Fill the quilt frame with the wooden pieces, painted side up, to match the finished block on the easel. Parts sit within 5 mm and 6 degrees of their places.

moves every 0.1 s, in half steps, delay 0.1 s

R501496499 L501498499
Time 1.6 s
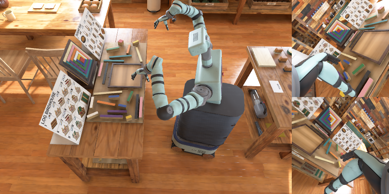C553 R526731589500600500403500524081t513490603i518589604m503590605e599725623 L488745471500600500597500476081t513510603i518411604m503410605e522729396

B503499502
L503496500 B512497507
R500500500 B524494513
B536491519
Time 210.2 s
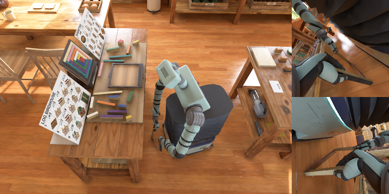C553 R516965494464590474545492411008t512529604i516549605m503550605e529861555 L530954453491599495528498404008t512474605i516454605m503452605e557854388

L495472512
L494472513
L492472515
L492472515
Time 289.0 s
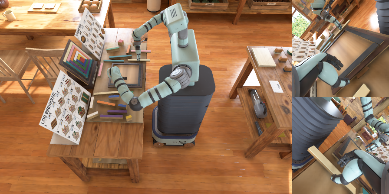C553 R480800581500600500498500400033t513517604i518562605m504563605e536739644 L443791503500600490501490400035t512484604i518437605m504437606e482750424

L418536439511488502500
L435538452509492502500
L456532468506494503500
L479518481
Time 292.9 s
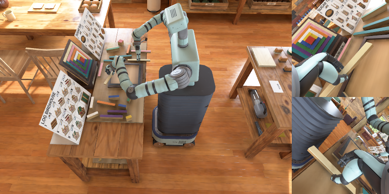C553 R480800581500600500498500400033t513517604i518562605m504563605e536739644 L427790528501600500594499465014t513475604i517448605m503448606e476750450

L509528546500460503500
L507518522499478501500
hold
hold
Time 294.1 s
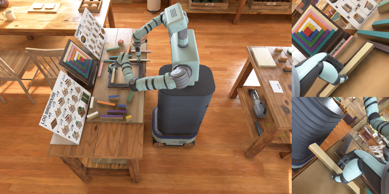C553 R480804580500600500498500400026t513520604i518559605m504558605e536742644 L429800538497600501600503495014t513475604i517448605m503448606e479755466

Rt500503500 L501504499495500517500
Rt499503500i500496500m500495500 L503504500497500519500
Rt499504500i500496500m500495500 L501502501499500516500
Rt500501500m500499500 L501500501500500508500
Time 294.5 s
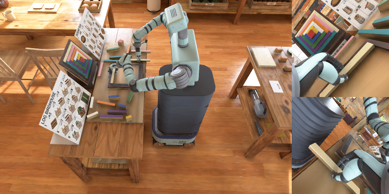C553 R480804580500600500498500400018t513523604i518554605m504553605e535742644 L428801538486599498599514495014t513475604i517448605m503448606e480756466

Rt500499500i500496500m500501500
R500496500t500504499i500499500m500498499
R500492500t501511497i500495498m500495498
R501482499t502518495i499492497m500493498
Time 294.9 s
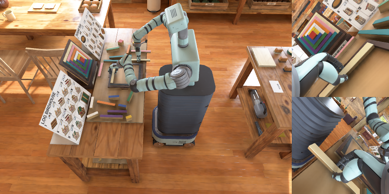C553 R480803580500600500498500400017t513522604i518552605m503552605e535742644 L428801539483599498598517495014t513475604i517448605m503448605e480757466

R504474498t502518494i499490496
Rt501517495m500493498
R501492499
Rm501493497
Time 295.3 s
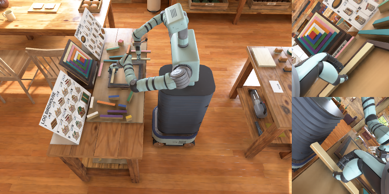C553 R480800580500600500498500400014t513525604i517552605m503551606e536740644 L428801539483599498598517495014t513475604i517448605m503448605e480757466

hold
hold
hold
R501496496
R500496494
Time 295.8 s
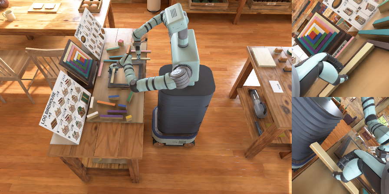C553 R480800580500600500498500400014t513524604i517552605m504551606e536740644 L428801539483599498598517495014t513475604i517448605m503448605e480757466

hold
hold
hold
L500498497t500491498i500506499m501503499
L497498497t500501500i500501500m500501500
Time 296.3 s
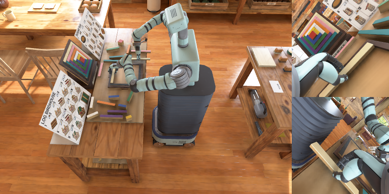C553 R480800580500600500498500400014t513524604i517552605m504551606e535740644 L428801539483599498598517495014t513475604i517448605m503448605e480757466

Li500499500m500499500
Lt500501500i500498500m500498500
L501498499t500501500i500497500m500497500
L501494499t500502500i500496500m500496500
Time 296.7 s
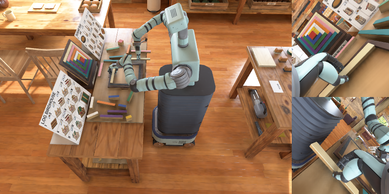C553 R480800580500600500498500400014t513524604i517552605m504551606e535740644 L427801539483599498598517495018t513478605i517448605m503448605e480756466

L501482499t500506500i500491500m500491500
R498494496 L503466494500502500500t500504500m500493500e491484492
R479482478 L506452467499512499500t500502500i500495500e484476455
R454470458501502499500 L505448435496526496500i500499500
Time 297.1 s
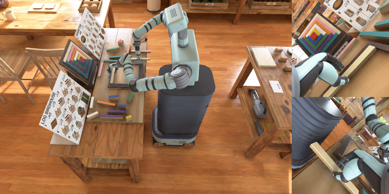C553 R479800580500600500498500400014t513524604i517552605m504551606e535740644 L427798538483599499598517494029t512482605i517441605m503440605e479755465

R425462437 L507466398494540495500
R409464422500502500500 L511488369493552493500
R420488430 L513496361494556492500
R445514450 L513496361494558492500
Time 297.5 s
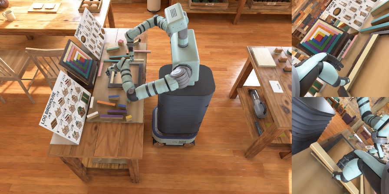C553 R464793567501600500497500400014t513524604i517551605m504551606e518746636 L429791518486599498593513466031t512482605i517439605m503439605e478750438

R475514477 L515496362494558492500
R497504494 L515496362495558490500
L513496363495558490500
L510496361497556492500
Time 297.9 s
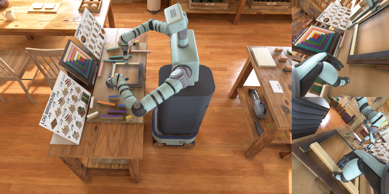C553 R456796561501600500497500400014t513524604i517551605m504551606e510750630 L431791488491600499570506428031t512482605i517440605m503439606e489741408

Rt500517495i500491497 L509498359497556492500
L509500359498556493500
L510504361500558492500
L512512368500556492500
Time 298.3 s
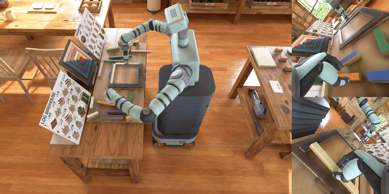C553 R456796561500600500497500400014t513524604i518551605m504551606e510750630 L433791457495600499534501406031t512482605i517440605m503439605e500736395

L511522396501546493500
L508528426501532496500
L505518462499516499500
L504504487
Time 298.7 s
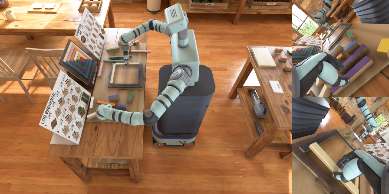C553 R456796561500600500497500400014t513524604i518551605m504552606e510750630 L435796434500600501500501400031t512482605i517440605m503439606e502740394

hold
hold
hold
hold
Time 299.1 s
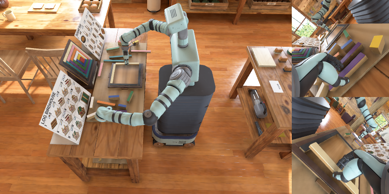C553 R456796561500600500497500400014t513524604i518551605m504552606e510750630 L435797432500600500498500400031t512482605i517440605m503439606e502740395

R501498501
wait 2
R504508501
R503516500499498501500
R497510500
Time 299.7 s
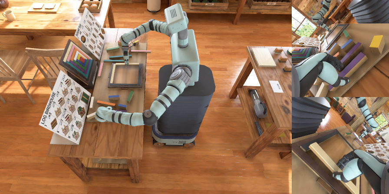C553 R456798561500600500497500400014t513524604i518551605m504552606e511751630 L435797432500600500498500400031t512482605i517440605m503439606e501740395

R493502502
R496504499509500505500
R503508497516500509500
R506508500519500506500
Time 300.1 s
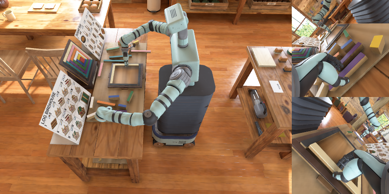C553 R455800561497600504498504400014t513524604i518551605m504552606e510752629 L435797432500600500498500400031t512482605i517440605m503439606e501740395

R506508503516500501500
R503502503508500500500m500492496
hold
R503500503
